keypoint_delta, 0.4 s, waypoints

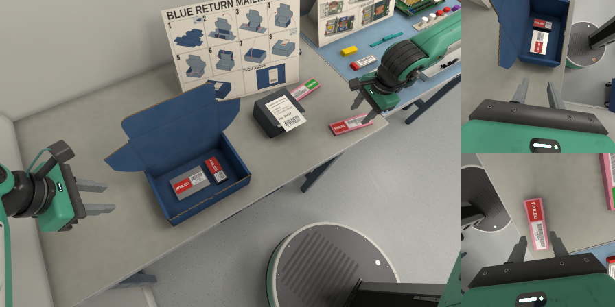R 416 622 461, 0 100 0, -34 0 94, 49. L -253 498 148, 38 90 23, 51 1 -86, 40. Base. Camera 690, 1 89 45, 100 -2 0

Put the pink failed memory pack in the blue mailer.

R501509499499499500499499500 L501499499498501500498501500 B500500500
